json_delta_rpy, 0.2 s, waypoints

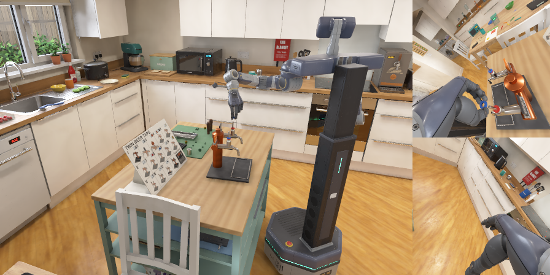R 330 -405 255, 0 0 -100, 100 0 0, 96, tips 15 -12 123, 21 106 124, 4 106 125, -13 107 122, -28 104 102. L 178 504 309, -2 -6 -100, 97 -24 -1, 12, tips 15 -32 124, 24 -58 125, 6 -60 125, -10 -42 56, -22 -42 51. Base. Camera -1194 1184 877, 85 -32 -42, -35 -94 0

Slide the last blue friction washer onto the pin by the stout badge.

{"right": {"position": {"x": 0.1, "y": 0.2, "z": 0.1}}, "left": {"position": {"x": 0.3, "y": 2.2, "z": -3.9}, "rotation": {"roll": -6.9, "pitch": 1.6, "yaw": -0.1}, "grip": 0.00, "thumb": {"thumb_x": 2.1, "thumb_y": -11.8, "thumb_z": -3.6}, "index": {"index_x": -2.1, "index_y": 7.0, "index_z": -1.6}, "middle": {"middle_x": -0.1, "middle_y": 5.0, "middle_z": -1.9}, "ring": {"ring_x": -0.2, "ring_y": -0.3, "ring_z": -0.4}, "little": {"little_x": 0.4, "little_y": -0.1, "little_z": 0.7}}, "base": {"forward": 0.1, "left": -0.2, "turn_left": 0.0}}
